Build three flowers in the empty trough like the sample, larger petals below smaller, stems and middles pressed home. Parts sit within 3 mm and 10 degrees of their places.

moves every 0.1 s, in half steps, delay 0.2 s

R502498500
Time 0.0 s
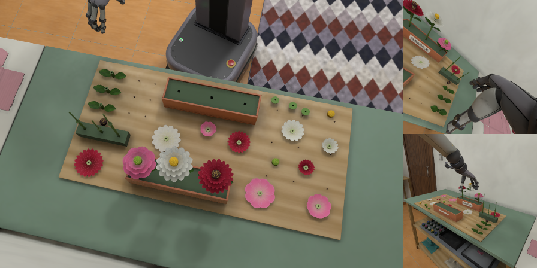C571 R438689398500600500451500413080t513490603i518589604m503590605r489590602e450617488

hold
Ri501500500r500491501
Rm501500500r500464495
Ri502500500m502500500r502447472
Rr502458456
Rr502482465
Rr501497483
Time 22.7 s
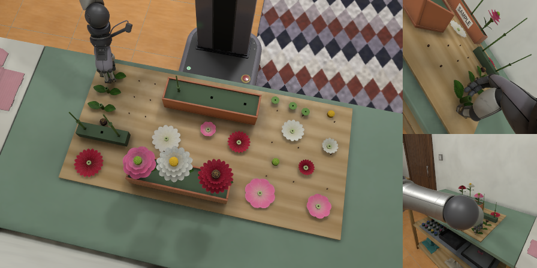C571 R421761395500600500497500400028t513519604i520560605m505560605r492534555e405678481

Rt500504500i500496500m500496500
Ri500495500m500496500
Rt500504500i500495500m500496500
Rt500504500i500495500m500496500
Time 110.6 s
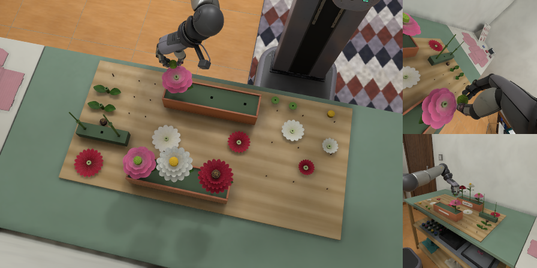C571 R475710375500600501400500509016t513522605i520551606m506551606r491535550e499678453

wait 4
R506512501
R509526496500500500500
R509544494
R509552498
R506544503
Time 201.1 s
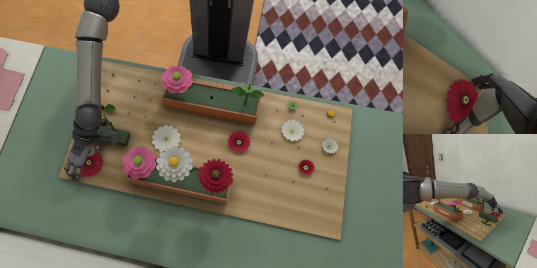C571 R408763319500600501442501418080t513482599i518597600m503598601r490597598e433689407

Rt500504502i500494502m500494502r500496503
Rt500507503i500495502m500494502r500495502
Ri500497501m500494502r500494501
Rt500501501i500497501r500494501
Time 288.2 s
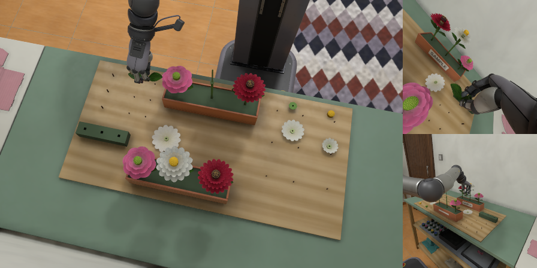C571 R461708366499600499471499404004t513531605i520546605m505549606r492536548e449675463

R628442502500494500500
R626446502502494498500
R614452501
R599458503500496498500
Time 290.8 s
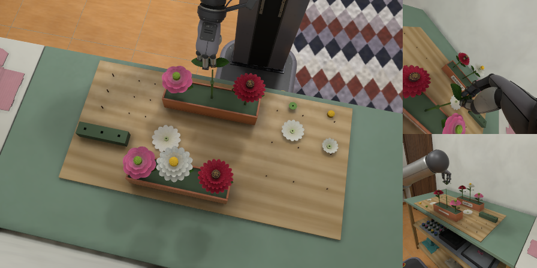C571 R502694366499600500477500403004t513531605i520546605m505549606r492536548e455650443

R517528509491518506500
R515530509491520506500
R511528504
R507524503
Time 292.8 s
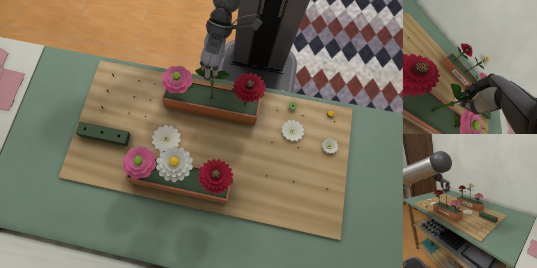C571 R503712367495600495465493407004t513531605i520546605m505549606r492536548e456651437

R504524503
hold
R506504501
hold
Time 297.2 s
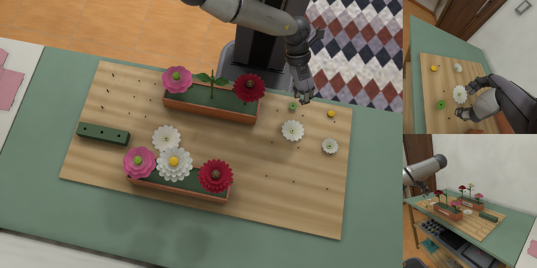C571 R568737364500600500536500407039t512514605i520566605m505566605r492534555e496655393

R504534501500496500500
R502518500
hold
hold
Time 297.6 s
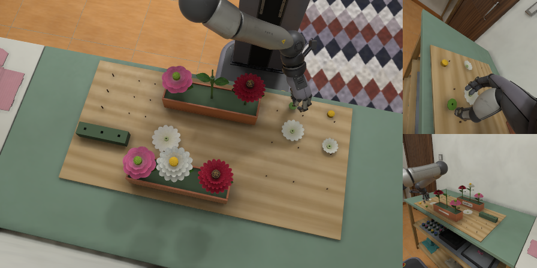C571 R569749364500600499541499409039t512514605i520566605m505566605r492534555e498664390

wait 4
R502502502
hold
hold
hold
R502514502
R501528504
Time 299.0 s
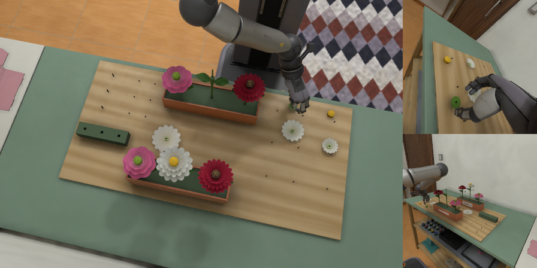C571 R568754364500600500542500409039t512514605i520566605m505566605r492534555e498667389

R502522502
R504512503
hold
hold
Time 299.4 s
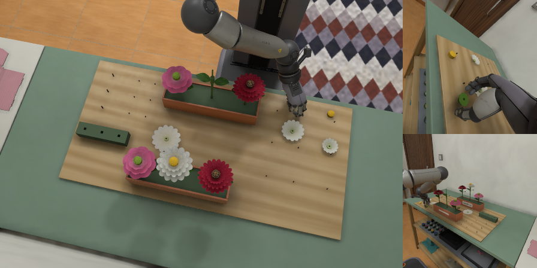C571 R568760365500600500542500409039t512514605i520566605m505566605r492534555e498672388

hold
Rt500507500i500496500m500495500
Ri500495500
Rt500507500i500495500m500495500
Rt500506500i500495500m500494500
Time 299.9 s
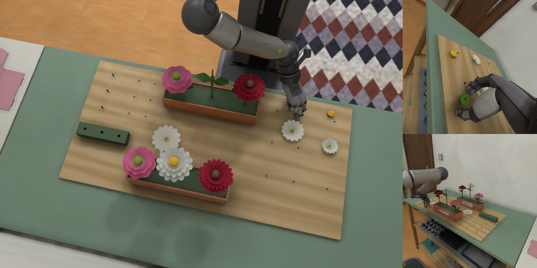C571 R568760365500600500542500409037t512515605i520565605m505565606r492534555e498673388

Rt500505500i500495500m500495500
Rt500505500i500495500m500494500
Rt500501500i500495500m500499500
hold
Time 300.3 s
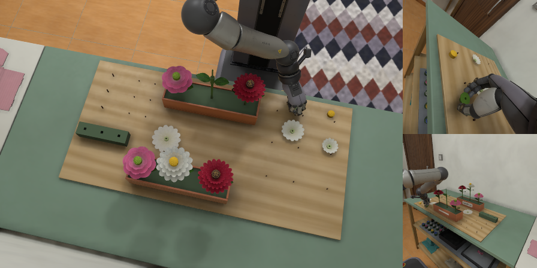C571 R568760365500600500542500409022t512523605i520558605m505558606r492534555e498673388

Rt501507498i499498499m500497498
Rt501509498r500500498
Rt501507498m500497499
Rr500500498
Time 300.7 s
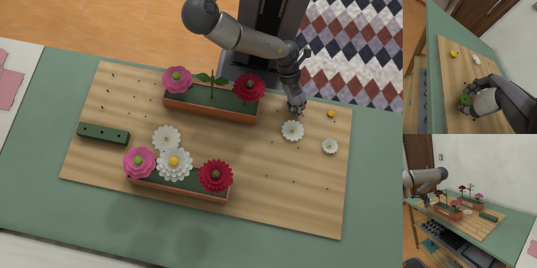C571 R568760365500600500542500409020t512523605i520555606m505556605r492534555e498673388

R502498500r500501498
R502490500t500505499
R502478500
R504466503
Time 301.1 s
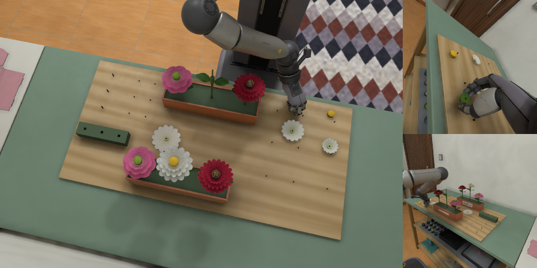C571 R568760365500600500542500409019t513524605i520556605m505557605r492534553e498673388

R502454502500498500500
R500440502
R498426502500498500500
R494414501500498500500
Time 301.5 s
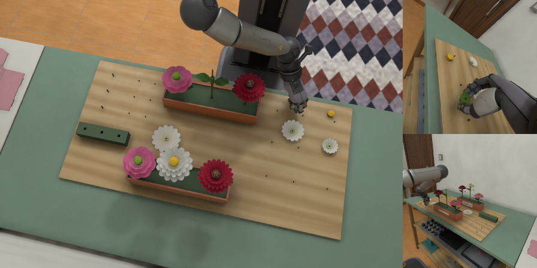C571 R568755365500600500542500409020t513524605i520556605m505557605r492535552e498669389

R487404502
R475392501500496500500
R465384503500494500500t500506498r500500499
R451380503500494500500
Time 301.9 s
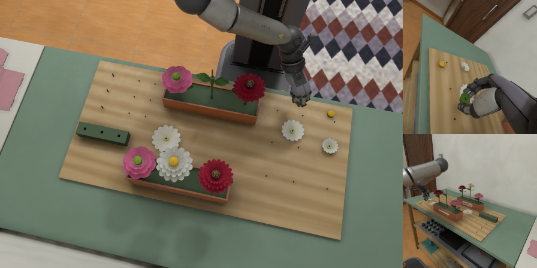C571 R566741365500600500543500410020t513524605i520556605m505556605r492535552e494657393

R438384505500494500500
R424392504502494502500t500507499i500497500m500496499e409454605
R410402503502494502500r500500499
R398416503502494500500i500497499
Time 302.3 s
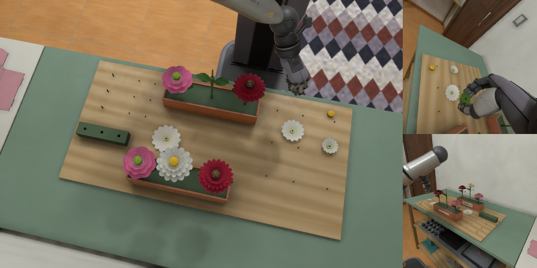C571 R560723365500600499546499411019t513524604i520556605m505557605r492535551e485641405

R389428503500494500500
R383438504500494500500
R379446506500494502500e412566599
R377450503500494502500
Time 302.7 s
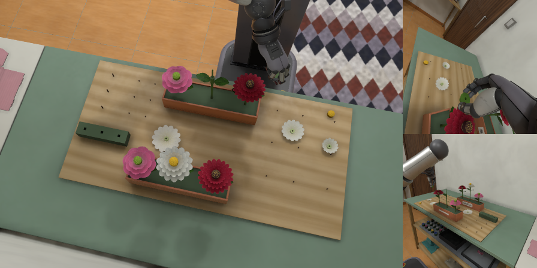C571 R541705365500600500549500413019t512524605i520556605m505557606r492535550e470638423

R379452504502494502500
R391458504
R407464505500496502500
R427480507
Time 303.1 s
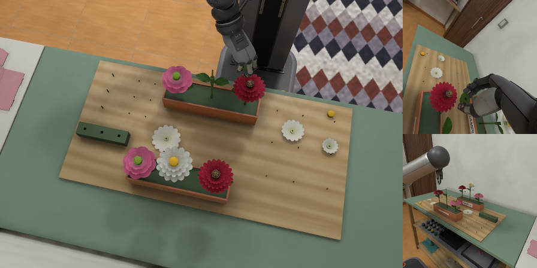C571 R519695365500600500552500414019t512524605i520556605m505557606r492535550e457648439

R446494508500498500500
R468506506
R485510501
R498510498
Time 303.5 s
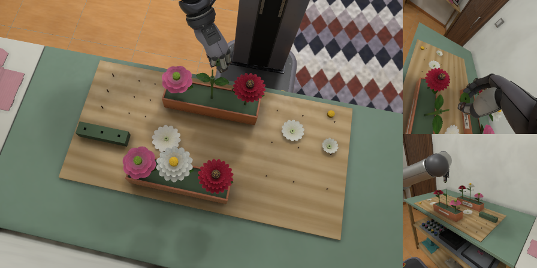C571 R505691365500600500553499415019t512524605i520556605m505557606r492535550e453654448

R505506497500500502500
hold
R504502501
hold
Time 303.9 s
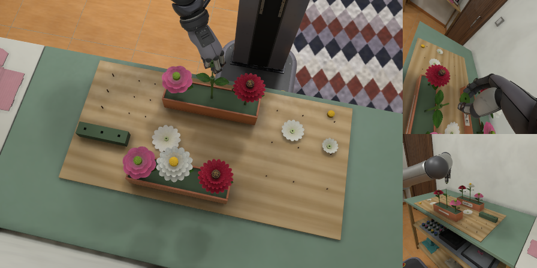C571 R502692365500600500553500415019t512524605i520556605m505557606r492535550e452656448

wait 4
R506500503
hold
hold
R506500503
hold
hold
R506512509
R507524516
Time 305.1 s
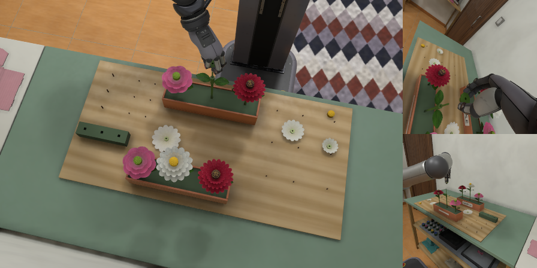C571 R502692365500600500553500415019t512524605i520556605m505557606r492535550e453656448

R506534520
R505538515
R504534509
R505530505
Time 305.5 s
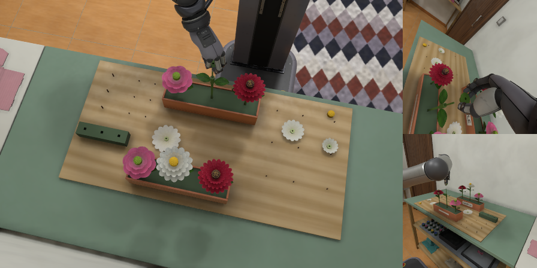C571 R503696367500600500553500415019t512524605i520556605m505557606r492535550e452657449

R506524503
R506520503
R504520503
R504520503
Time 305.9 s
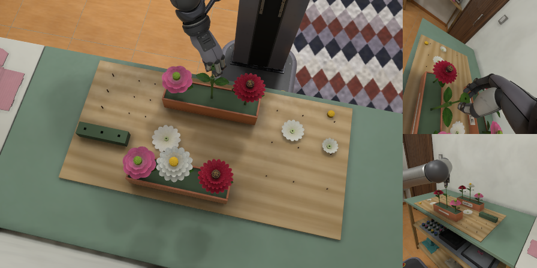C571 R503701368500600500553500415019t512524605i520556605m505557606r492535550e451659450

R504528503
R504534503
R506540503
R504542503
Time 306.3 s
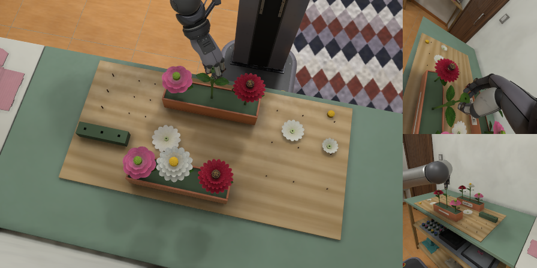C571 R503705368500600500553500416019t512524605i520556605m505557606r492535550e451660450

R506534501
R504524503
hold
hold
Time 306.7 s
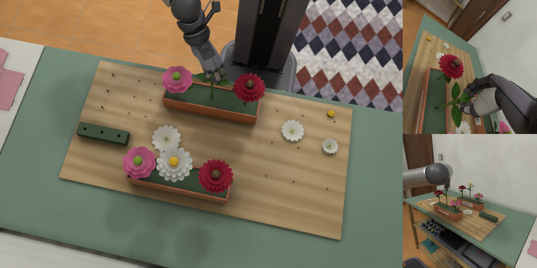C571 R503711368500600500553500415019t512524605i520556605m505557606r492535550e451662450

hold
Rt501507498i499498500
Rt501500500i500507500m500499499
Rt500482502i500525499m500514500r499499512
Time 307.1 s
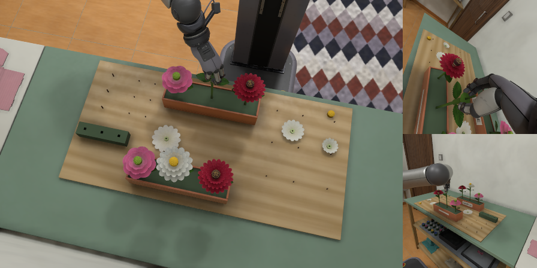C571 R503712368500600500553500416019t512524605i520556605m505557606r492535550e451662450

Rt500460495i499543491m500536495r498515539
Rt499451486i498540488m499544490r496556544
Rt500463483i497529486m498536487r498574524
Rt499480487r500556500
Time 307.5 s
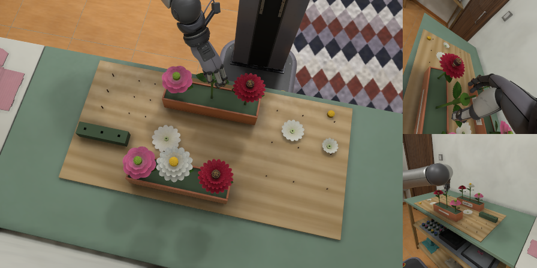C571 R503712368500600500553500415075t513497605i520590602m505581604r491538579e451662450

Rt500493493i499506495m499509494r501525492
Rm500505497r501510494
R506498501t501502502i500495504m500496503r500498503
R506482501t500509508i500488509m500488509r500490508
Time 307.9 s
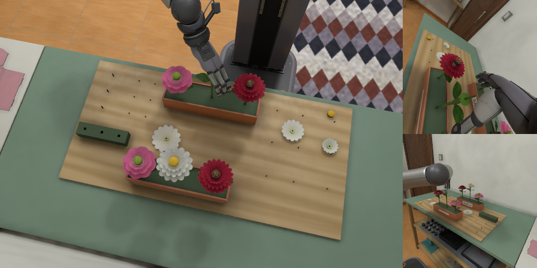C571 R503712368500600500553500415080t512470590i517609590m503608593r489605592e451662450

R504460501t500511509i500488509m500488509e500504500
R498440498500498500500t500510507i500495504m500495504r500494504
R489438492500496500500t500504503
R465474471500490500500t500498498i500497501m500498500
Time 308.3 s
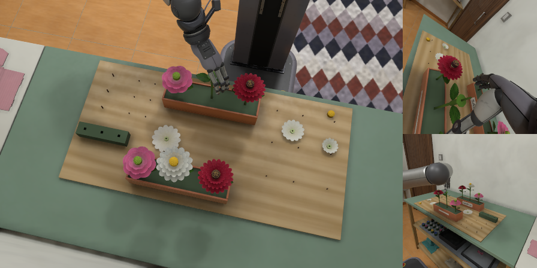C571 R503708367500600500553500416080t512478597i517599598m503599600r490598598e451662450

R442520452500484500500t500495496i500497501m500498501
R424560439500476500500t500501500
R419578436500472500500
R421586436500470500500i500501499
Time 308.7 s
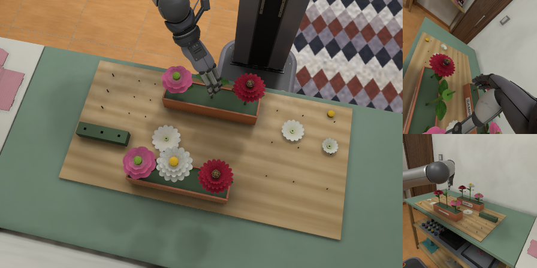C571 R496705362500600500559500419080t513478596i517596599m503597601r490598598e451661448

R422588438498468502500t500503501i500498501m500498500
R428592441498466502500t500501501i500500501m500500501
R431596444498466502500t500502501i500501499m500499500
R438604452498466502500t500499500i500501500m500501500
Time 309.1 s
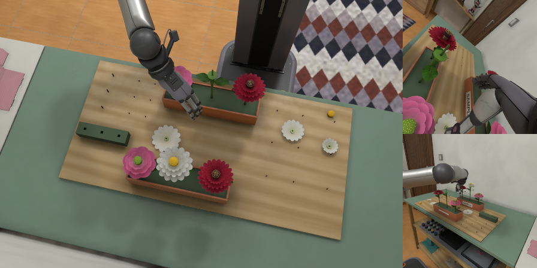C571 R482719350500600501573500431080t513482599i517596600m503596601r490598598e452663439

R447610457498470502500
R461610470498474502500t500499500
R475602481500480502500
R487580491500486502500
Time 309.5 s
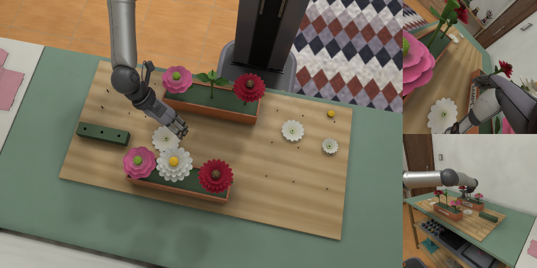C571 R470737341500600500584500446080t512482599i517597600m503597601r490598598e456670425

R496558499500492502500
R502532502
R503516505
R505506505
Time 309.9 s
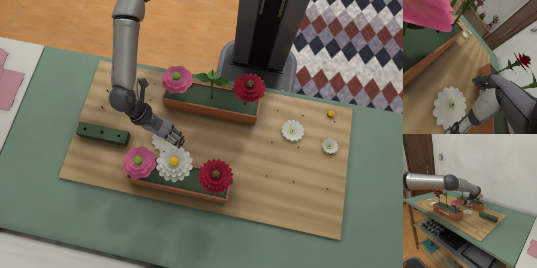C571 R467751338500600500588500453080t512482599i517597600m503597601r490598598e460678416

hold
R505500505500500500500
hold
hold
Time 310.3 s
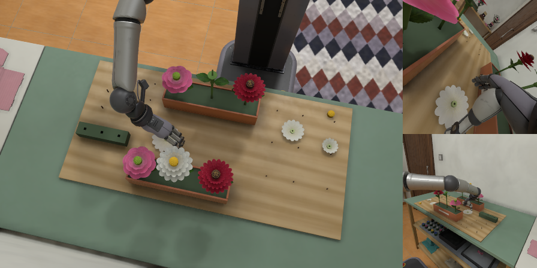C571 R467752338500600500589500454080t512482599i517597600m503597601r490598598e461680416

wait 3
R503498507
R501498506
hold
R503498505
hold
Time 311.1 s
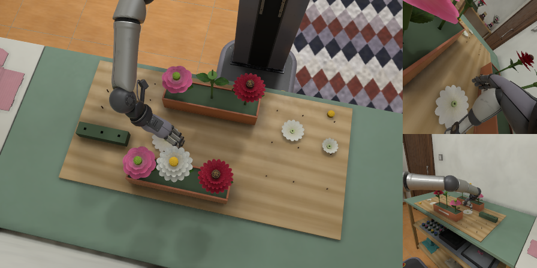C571 R467752338500600500589500454080t512482599i517597600m503597601r490598598e461680416

hold
R505510505
R503524505
R503540507
R503546507
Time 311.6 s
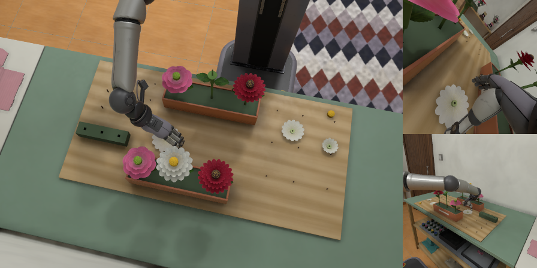C571 R467753338500600500589500454080t512482599i517597600m503597601r490598598e461680415

R503542507
R505532505
R507520505
hold
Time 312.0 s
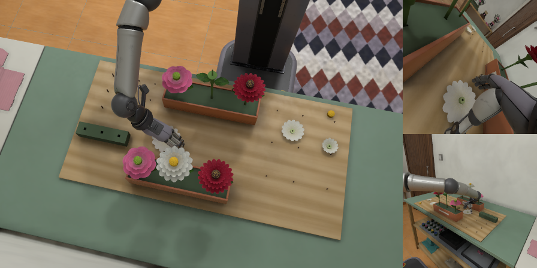C571 R467761338500600500589500454080t512482599i517597600m503597601r490598598e463684414

R505502507
hold
hold
hold
Rt500506503i500494504m500495503r500494503
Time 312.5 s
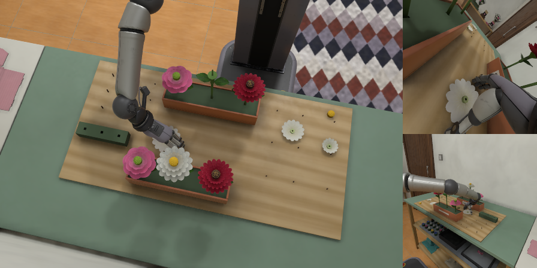C571 R467763338500600500589500454080t512482599i517597600m503597601r490598598e464686413

hold
Rt500506503i500492504m500494503r500495503
Rt500506503i500492503m500494502r500495502
Rt500506502m500493501r500495501
R505500507t500501500i501500500r500495500
